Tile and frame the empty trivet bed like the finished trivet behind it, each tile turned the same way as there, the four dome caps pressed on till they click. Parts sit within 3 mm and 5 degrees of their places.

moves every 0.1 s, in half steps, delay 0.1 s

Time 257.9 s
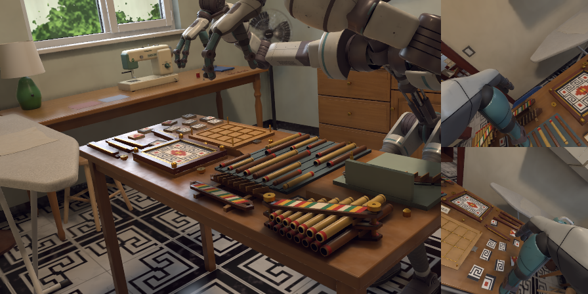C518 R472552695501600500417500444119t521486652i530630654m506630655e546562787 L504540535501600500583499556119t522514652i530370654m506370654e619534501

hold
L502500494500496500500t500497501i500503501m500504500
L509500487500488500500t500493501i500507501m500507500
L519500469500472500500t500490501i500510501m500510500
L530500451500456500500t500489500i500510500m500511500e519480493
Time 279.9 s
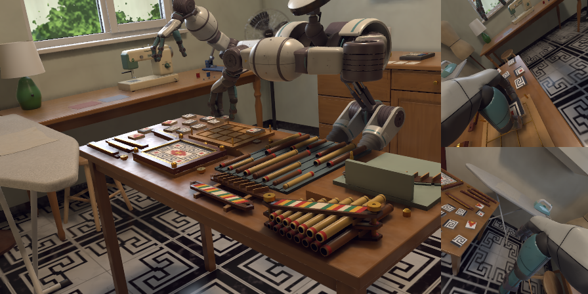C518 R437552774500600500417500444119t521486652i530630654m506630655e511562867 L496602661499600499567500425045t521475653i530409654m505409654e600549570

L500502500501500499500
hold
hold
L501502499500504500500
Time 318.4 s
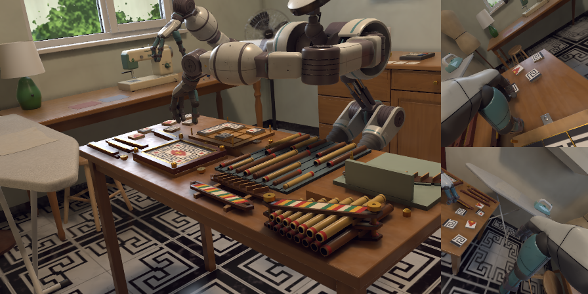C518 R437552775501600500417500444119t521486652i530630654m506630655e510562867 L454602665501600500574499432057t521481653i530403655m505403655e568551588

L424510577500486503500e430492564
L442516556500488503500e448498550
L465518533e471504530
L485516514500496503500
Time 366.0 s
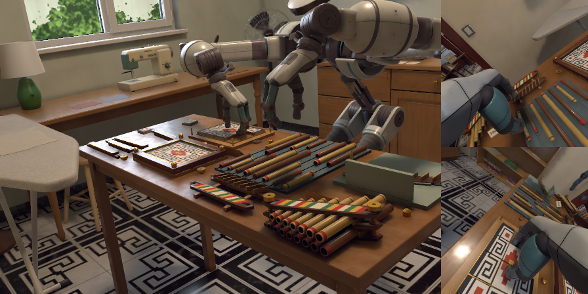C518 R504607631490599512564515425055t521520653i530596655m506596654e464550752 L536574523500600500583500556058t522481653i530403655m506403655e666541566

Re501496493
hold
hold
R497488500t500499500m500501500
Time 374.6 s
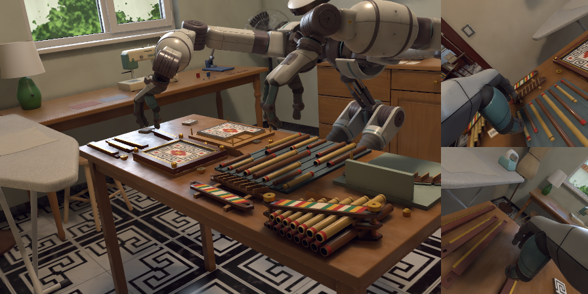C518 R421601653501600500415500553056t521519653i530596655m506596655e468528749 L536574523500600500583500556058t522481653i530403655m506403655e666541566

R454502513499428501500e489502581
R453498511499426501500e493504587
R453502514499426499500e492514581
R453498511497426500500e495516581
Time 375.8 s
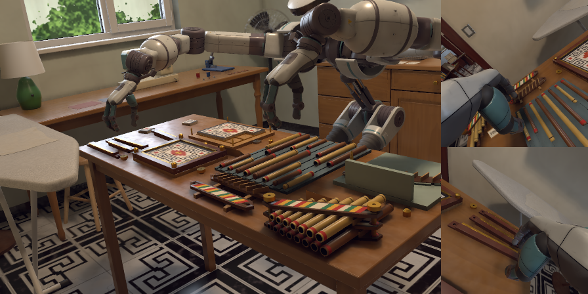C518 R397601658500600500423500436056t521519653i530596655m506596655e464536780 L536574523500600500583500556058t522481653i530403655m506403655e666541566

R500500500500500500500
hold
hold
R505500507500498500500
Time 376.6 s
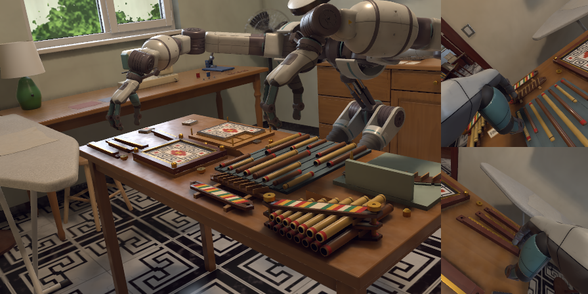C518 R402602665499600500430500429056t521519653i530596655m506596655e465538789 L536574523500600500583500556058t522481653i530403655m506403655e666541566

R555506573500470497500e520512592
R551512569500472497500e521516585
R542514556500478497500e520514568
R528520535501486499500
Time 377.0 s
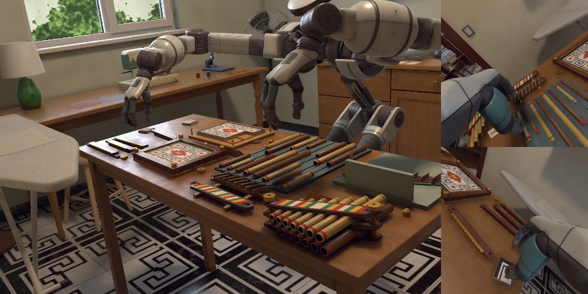C518 R411603677499600500443499418056t521519653i530596655m506596655e468540804 L536573523500600500583500556058t522481653i530403655m506403655e666541566

R514516518501492499500
R506514505
hold
R500500500
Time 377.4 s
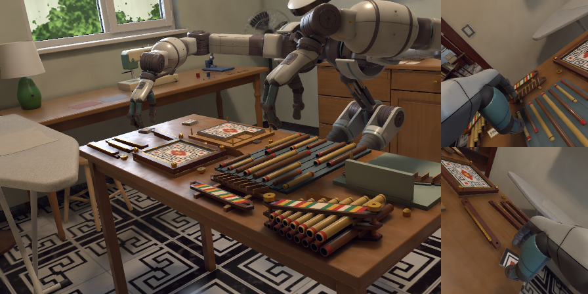C518 R414606681500600500448500415056t521519653i530596655m506596655e470542809 L536574523500600500583500556058t522481653i530403655m506403655e666541566

hold
hold
hold
R500508500500502500500
R500516500500504500500
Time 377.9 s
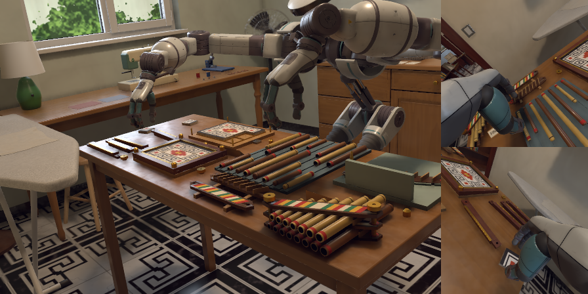C518 R414606681500600500448500415056t521519653i530596655m506596655e470542809 L536574523500600500583500556058t522481653i530403655m506403655e666541566

R501526501500504500500
R500530500
R500526500
R500516500
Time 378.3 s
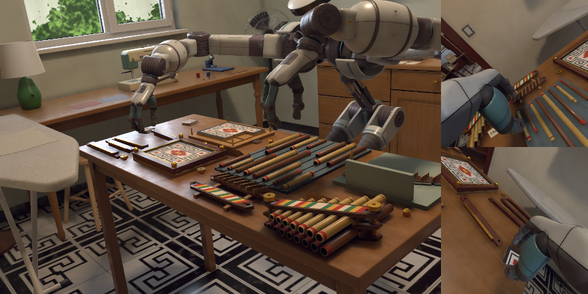C518 R414611681500600500446500416056t521519653i530596655m506596655e469544809 L536574523500600500583500556058t522481653i530403655m506403655e666541566

R500506500
hold
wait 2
Rt500505500i500496500m500496500
Rt500509500i500493500m500493500
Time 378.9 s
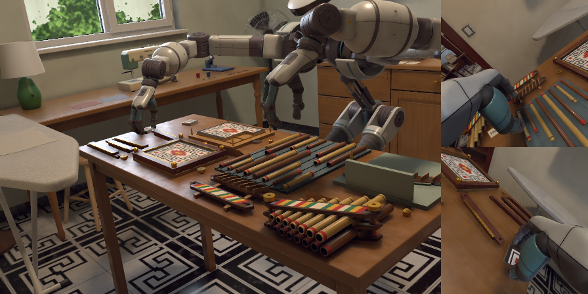C518 R414613681500600500446500416056t521519653i530596655m506596655e469545809 L536574523500600500583500556058t522481653i530403655m506403655e666541566

Rt500506500i500490500m500490500
Rt500504500i500495500m500495500
Ri500499499m500500499
Rt501508499i500498499m500500499
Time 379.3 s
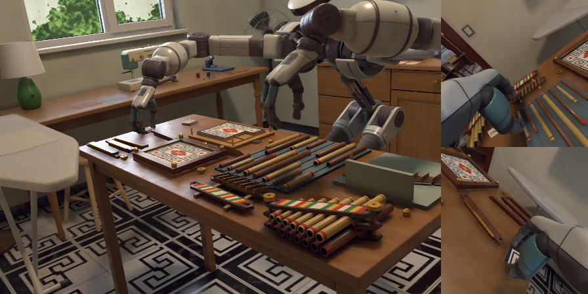C518 R414613681500600500446500416047t521523653i530590655m505590655e469545809 L536574523500600500583500556058t522481653i530403655m506403655e666541566

Rt501512498i500495499m500498499
hold
R500498500t501511498i499493499m500496499
R500488500
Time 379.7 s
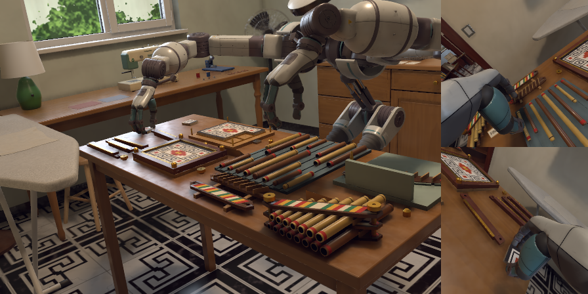C518 R414613681500600500446500416046t521525653i530591655m505591655e469545809 L536574523500600500583500556058t522481653i530403655m506403655e666541566

R503472497e503484503
R519448485500502500500e501470493
R540432466500504500500
R566442444500506500500
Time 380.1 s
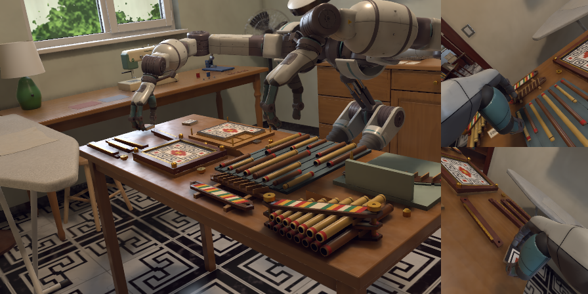C518 R415607680500600500445500416045t521525653i529591655m505591654e470542809 L535574523500600500583500556058t522481653i530403655m506403655e666541566

R586464427500508500500e492472461
R596484419500508500500e488472447
R597494418500508500500e488474441
R598498419500508500500e487476433
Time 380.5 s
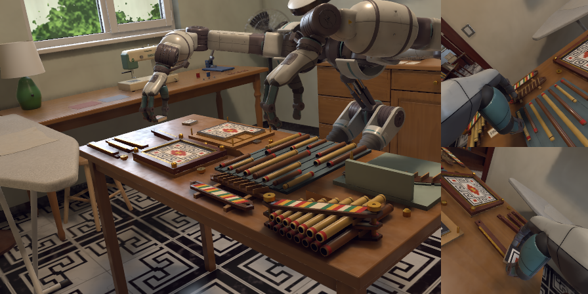C518 R432598666500600500441500419045t522525653i529591655m505591654e468536801 L536574523500600500583500556058t522481653i530403655m506403655e666541566

R598500419500508500500e488476426
R597498418500508500500e489480418
R598500416499508499500e492482410
R598502419499508499500e496480405
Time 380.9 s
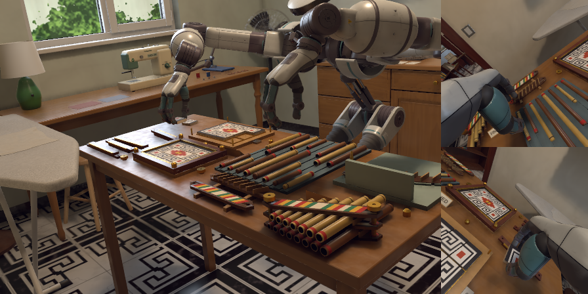C518 R453598650500600500436500423045t522525653i529591655m505591654e466531786 L536573523500600500583500556058t522481653i530403655m506403655e666541566

R597498418500508500500t499510498i500493499e499480398
R598500419500508500500e503484394
R600502417500508500500e508486392
R598500419500508500500e515482390
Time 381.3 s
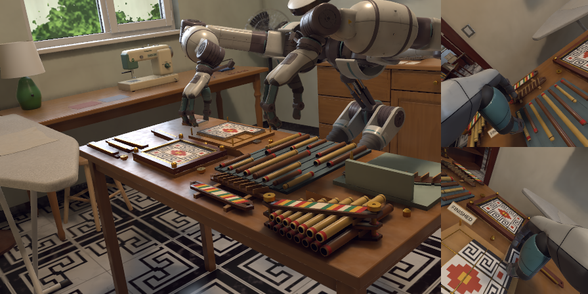C518 R477598631500600500431500428045t520525653i530591655m505591654e467526759 L536574523500600500583500556058t522481653i530403655m506403655e666541566

R597502420500508500500e521484385
R589514427500508500500e522496394
R574520437500506500500e521502409
R547526459500504500500e516506437
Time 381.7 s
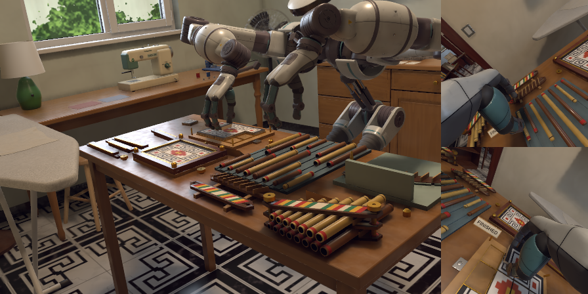C518 R496599617500600500427500432045t520525653i530591655m505591654e471524741 L536574523500600500583500556058t522481653i530403655m506403655e666541566

R523524480
R507516495
hold
Rt501511499
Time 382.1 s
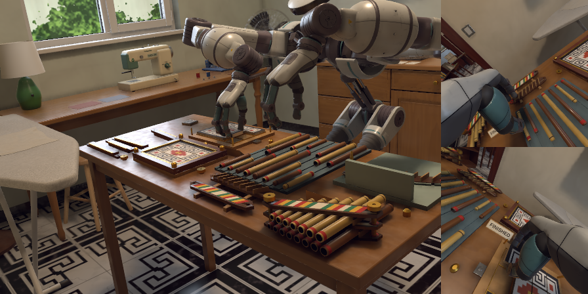C518 R502604611500600501425500433045t520525653i530591655m505591654e473526732 L536574523500600500583500556058t522481653i530403655m506403655e666541566

hold
R500500500500502500500
R501502501500504500500
R503508500500504500500
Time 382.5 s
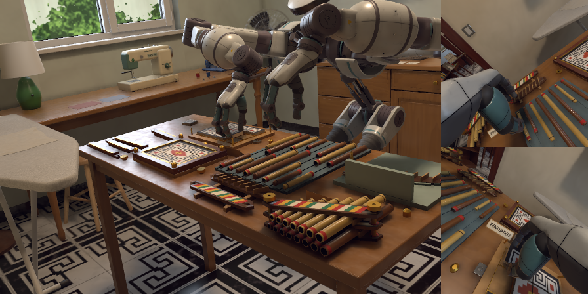C518 R502604611500600500425500434045t520525653i530591655m505591654e473526732 L536574523500600500583500556058t522481653i530403655m506403655e666541566

R503514500500504500500
R500518500
R500518500
R500516500
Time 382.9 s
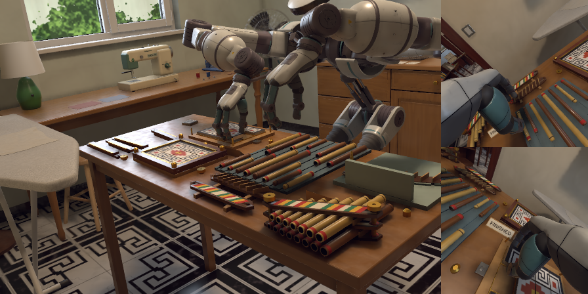C518 R503607611500600500423500436045t520525653i530591655m505591654e473528731 L536574523500600500583500556058t522481653i530403655m506403655e666541566

R500512500
hold
R500502500
hold
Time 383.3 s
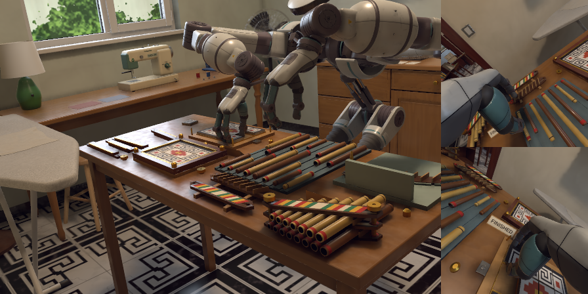C518 R503610611500600500423500436045t520525653i530591655m505591654e473529730 L536574523500600500583500556058t522481653i530403655m506403655e666541566

hold
R500502500t501505499i500497499m500498499
Rt500499500i500499500m500499500
Ri500501500m500501500
hold
Rt500499500i500501500m500501500
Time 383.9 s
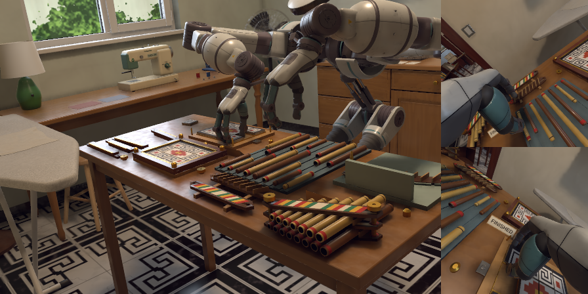C518 R503610611500600500423500436048t520524653i530592655m505592655e473529730 L536574523500600500583500556058t522481653i530403655m506403655e666541566

Ri500501500m500502500
Rt500494500i500505500m500505500
Rt501493500
Ri500503500m501502500
R500500500t501496500
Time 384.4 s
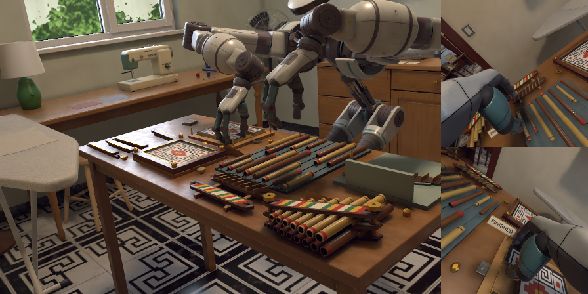C518 R503610611500600500423500436058t521518653i530597655m505597655e473529730 L536574523500600500583500556058t522481653i530403655m506403655e666541566

R499492501t501498500
R499480504e501486508 Le500502500
R489468522500488500500t500502500e491478543
R475464550500470500500e480482586
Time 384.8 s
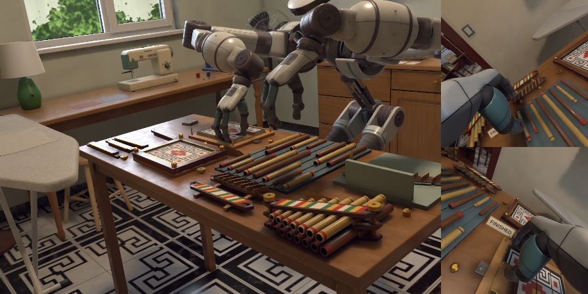C518 R502607612500600500424500435060t522517653i530597655m506597655e473528731 L536574523500600500583500556058t522481653i530403655m506403655e666541566

R459470579500454500500e470496631
R451482601501444499500e470510658
R447492608501438499500t500501500e476524669
R447496605500438497500e489526661
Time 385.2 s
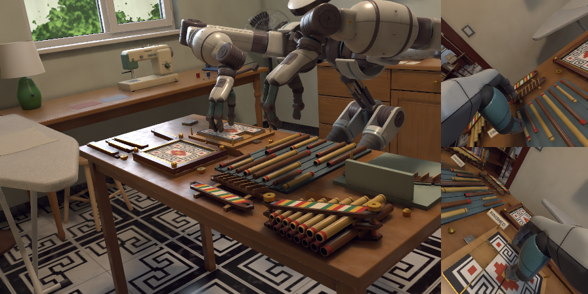C518 R494602629500600501451501413058t521518653i530597655m506597655e467527754 L536574523500600500583500556058t522481653i530403655m506403655e666541566

R448498601500440497500e499530643
R452500596501444499500e505532624 Le500500500
R453502592501446499500e508536609
R453502589501446499500e509552596
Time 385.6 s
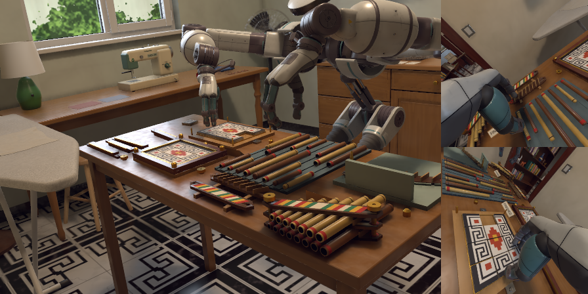C518 R483602649499600501491501400058t522519653i530597655m506597655e465533785 L536574523500600500583500556058t522481653i530403655m506403655e666541566

R453502592501446499500e510570586
R451504598501444499500
R448498601501442499500
R448502607503438497500e514534550
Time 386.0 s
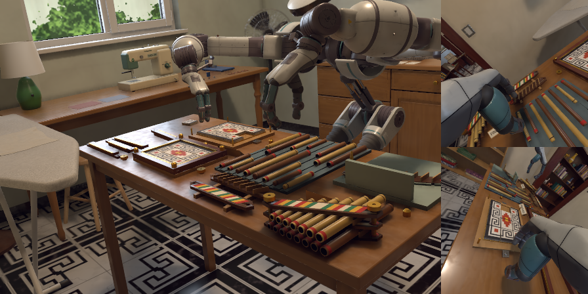C518 R472602669499600500531500405058t522519653i530597655m506597655e467545804 L535573523500600500583500556058t522481653i530403655m506403655e666541566

R447502605503436497500e512524538
R449508599501440499500e509522526
R457514588504448498500e505518515
R468516563504462498500e503508508
